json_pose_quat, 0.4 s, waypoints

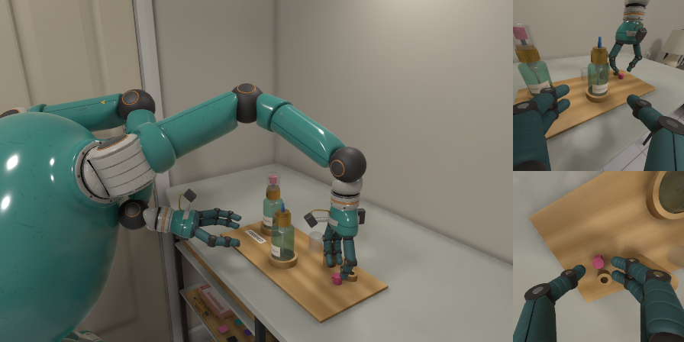R 355 -581 52, -1 1 -100, 67 74 0, 36, tips 0 -27 145, 12 26 146, -12 26 147. L 280 -342 94, 62 -75 -23, -77 -64 -1, 83, tips 0 51 146, 12 -49 146, -12 -50 146. Camera -326 -880 533, 75 57 -33, 61 -80 -1
{"right": {"position": [0.355, -0.581, 0.052], "rotation": [0.008, -0.360, -0.933, -0.003], "gripper": 0.036, "thumb": [0.000, -0.027, 0.145], "index": [0.012, 0.026, 0.146], "middle": [-0.012, 0.026, 0.147]}, "left": {"position": [0.280, -0.342, 0.094], "rotation": [0.262, 0.708, -0.336, 0.564], "gripper": 0.083, "thumb": [0.000, 0.051, 0.146], "index": [0.012, -0.049, 0.146], "middle": [-0.012, -0.050, 0.146]}}

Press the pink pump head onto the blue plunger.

{"right": {"position": [0.354, -0.582, 0.043], "rotation": [0.008, -0.361, -0.932, -0.002], "gripper": 0.029, "thumb": [0.000, -0.023, 0.145], "index": [0.012, 0.022, 0.146], "middle": [-0.012, 0.021, 0.147]}, "left": {"position": [0.280, -0.342, 0.095], "index": [0.012, -0.050, 0.146]}}
